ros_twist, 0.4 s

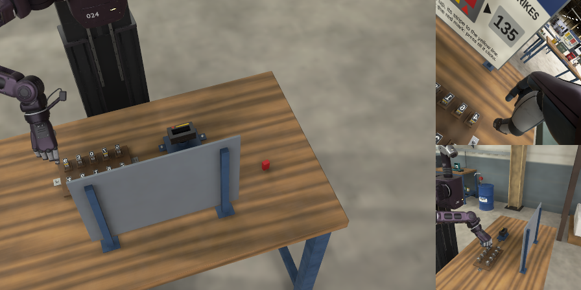R 465 -261 171, 0 0 -100, 100 -9 0, 21, tips 13 16 104, 13 62 105, 5 36 63, -8 34 55, -18 33 50. Base. Camera 1457 -175 1461, -54 21 -82, 39 92 -1

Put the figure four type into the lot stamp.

twist: {linear: {x: -0.002, y: 0.001, z: -0.019}, angular: {x: 0.00, y: 0.00, z: 0.00}}
gripper: {position: 0.021}
thumb: {thumb_x: 0.000, thumb_y: 0.000, thumb_z: 0.000}
index: {index_x: 0.000, index_y: 0.000, index_z: 0.000}
middle: {middle_x: 0.000, middle_y: 0.000, middle_z: 0.000}
ring: {ring_x: 0.000, ring_y: 0.000, ring_z: 0.000}
little: {little_x: 0.000, little_y: 0.000, little_z: 0.000}
cmd_vel: {linear: {x: 0.000, y: 0.000}, angular: {z: 0.000}}
